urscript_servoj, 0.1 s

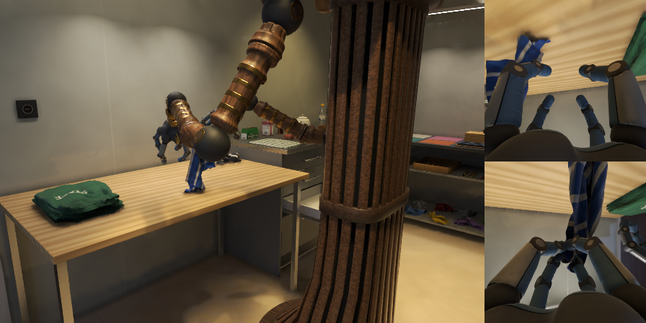R joints -40 2 7 117 -17 -62 -27, 685 55 1094, 83 22 -52, 18 77 61, 0, tips 0 -8 175, 11 -1 176, 0 11 176, -11 -1 176. L joints -98 -32 87 115 33 -75 -43, 677 266 1014, 51 -22 -83, -27 88 -39, 80, tips 0 50 179, 50 0 179, 0 -49 179, -50 0 179. Torso joints 549. Base. Camera -596 1129 1319, 67 -70 -22, -72 -69 0
servoj([-0.6937, 0.0279, 0.1297, 2.0457, -0.2987, -1.0828, -0.4797]) # right
rq_move(255) # right
set_thumb([0.000, -0.008, 0.175]) # right
set_index([0.011, -0.001, 0.176]) # right
set_middle([0.000, 0.011, 0.176]) # right
set_ring([-0.011, -0.001, 0.176]) # right
servoj([-1.7074, -0.5670, 1.5119, 2.0082, 0.5844, -1.3155, -0.7513]) # left
rq_move(151) # left
set_thumb([0.000, 0.050, 0.179]) # left
set_index([0.050, 0.000, 0.179]) # left
set_middle([0.000, -0.049, 0.179]) # left
set_ring([-0.050, 0.000, 0.179]) # left
set_torso([0.549])
set_base([0.000, 0.000, 0.0000])

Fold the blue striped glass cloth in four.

servoj([-0.6906, 0.0410, 0.1271, 2.0726, -0.3006, -1.1057, -0.4944]) # right
set_thumb([0.000, 0.015, 0.157]) # right
set_index([-0.026, 0.000, 0.145]) # right
set_middle([0.000, -0.027, 0.144]) # right
set_ring([0.027, 0.000, 0.144]) # right
servoj([-1.5624, -0.5916, 1.4357, 2.0454, 0.6895, -1.2505, -0.8825]) # left
set_index([0.049, 0.000, 0.179]) # left
set_ring([-0.049, 0.000, 0.179]) # left
set_base([0.000, 0.000, -0.0002])
